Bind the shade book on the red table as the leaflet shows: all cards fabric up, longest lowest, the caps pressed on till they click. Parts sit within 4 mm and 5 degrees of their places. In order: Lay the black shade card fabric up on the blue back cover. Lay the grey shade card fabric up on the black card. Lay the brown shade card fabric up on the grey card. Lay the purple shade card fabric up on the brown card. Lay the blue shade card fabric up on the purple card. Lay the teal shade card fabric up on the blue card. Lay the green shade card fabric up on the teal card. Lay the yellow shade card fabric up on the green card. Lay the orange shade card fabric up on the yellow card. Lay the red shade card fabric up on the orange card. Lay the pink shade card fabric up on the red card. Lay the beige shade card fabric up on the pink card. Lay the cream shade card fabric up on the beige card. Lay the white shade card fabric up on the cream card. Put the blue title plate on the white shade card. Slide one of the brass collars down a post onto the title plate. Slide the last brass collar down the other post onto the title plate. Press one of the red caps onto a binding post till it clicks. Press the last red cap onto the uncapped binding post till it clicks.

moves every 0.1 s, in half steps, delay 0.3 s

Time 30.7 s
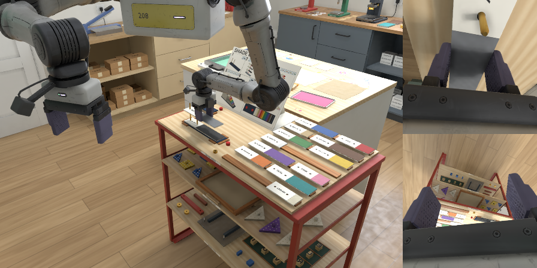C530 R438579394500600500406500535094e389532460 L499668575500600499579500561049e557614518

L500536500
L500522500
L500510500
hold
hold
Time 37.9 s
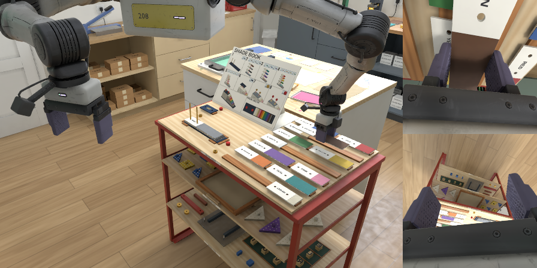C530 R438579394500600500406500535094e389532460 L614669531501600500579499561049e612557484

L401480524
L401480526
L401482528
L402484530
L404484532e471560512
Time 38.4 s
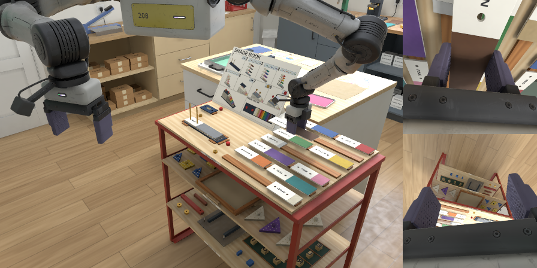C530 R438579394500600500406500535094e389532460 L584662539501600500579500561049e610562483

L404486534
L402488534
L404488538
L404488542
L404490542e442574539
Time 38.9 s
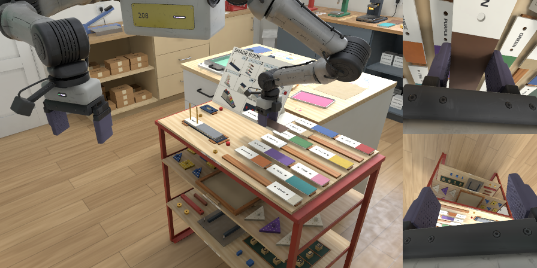C530 R438579394500600500406500535094e389532460 L557658547501600500579500561049e602578488

L406492543e436572542
L406492545e433566550
L409494547e431560556
L407494547e427556558
L409494547
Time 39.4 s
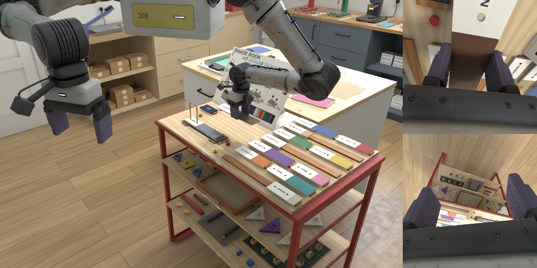C530 R438579394500600500406500535094e389532460 L531655559500600500580500561049e586598500

L411496547
L418500543
L430504536
L453510525
L477514513
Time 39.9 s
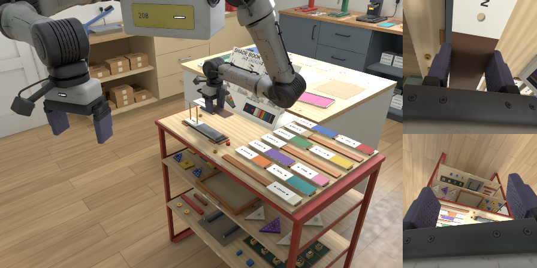C530 R438579395500600500406500535094e389532460 L508654571501600500579500561049e569609514

L492510504
hold
hold
L500504498
L498508496
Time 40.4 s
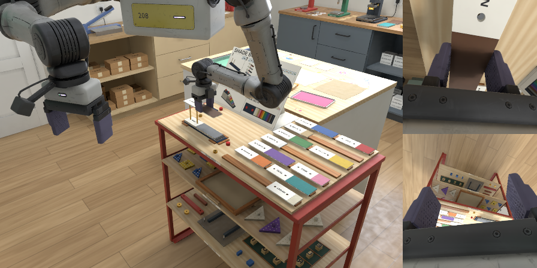C530 R438579394500600500406500535094e389532460 L499656576500600500579500561049e560612521

L498510496
L500512498
L500512500e494502492
L500516500
L500530500
L500546500
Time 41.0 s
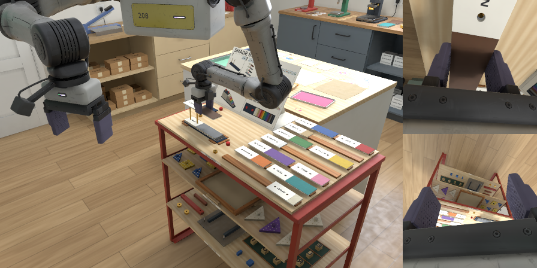C530 R438579395500600500406500535094e389532460 L499659575501600500579500561049e559613520

L500556500
L500558500
L500554500
L500546500
L500530500
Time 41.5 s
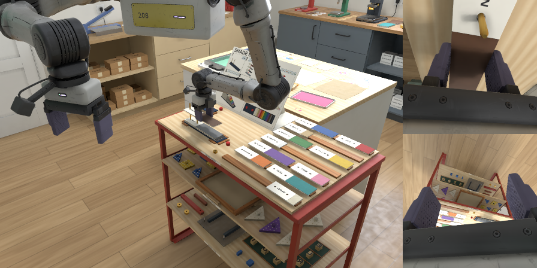C530 R438579394500600500406500535094e389532460 L499669575500600500579500561049e557613519

L500512500
L500502500
hold
hold
L500500500500500500518
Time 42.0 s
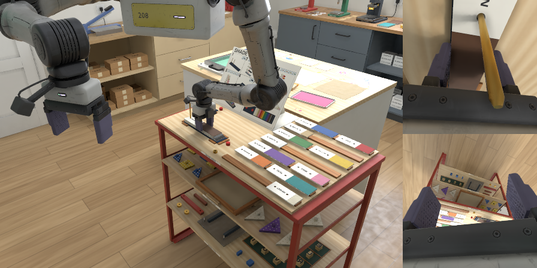C530 R438579394500600500406500535094e389532460 L499679576500600500579500561049e555614520

hold
hold
hold
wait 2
L502494500
L504484498
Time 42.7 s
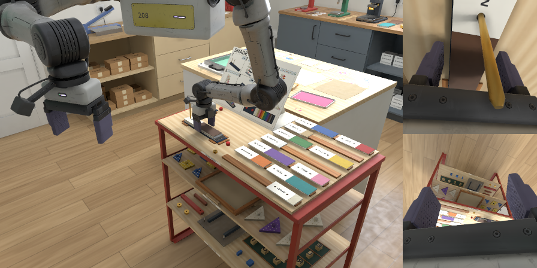C530 R438579394500600500406500535094e389532460 L499679576500600500579500561067e555614519

L515472487
L532464472e536492468
L554468457e551486451
L569480444
L579490437
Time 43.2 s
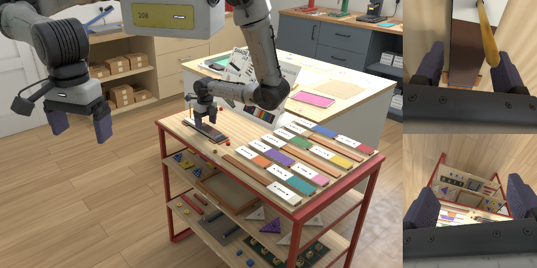C530 R438580395500600500406500535094e389532460 L503673573500600500579500561067e560613516

L580496435
L580496435
L580496435
L581498437e561444438
L580498435
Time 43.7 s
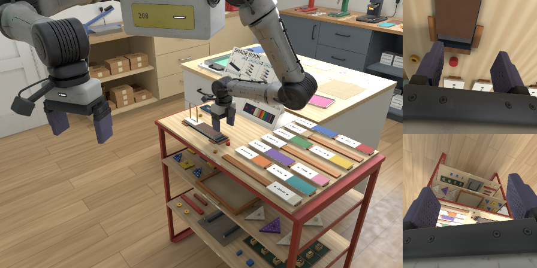C530 R438579395500600500406500535094e389532460 L523670556500600500579500561067e579603500

L578496433
L581496437
L581498437
L580498435
L577498438
